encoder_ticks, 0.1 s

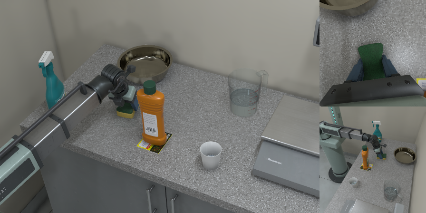R joints -79 97 106 134 8 -76 160, 182 803 893, -6 38 -92, 99 15 0, 51. Camera 1084 -428 2189, -40 64 -65, 88 48 -6
1153,3155,106,134,2136,1181,3867,51

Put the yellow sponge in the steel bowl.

1145,3155,105,133,2135,1182,3873,49
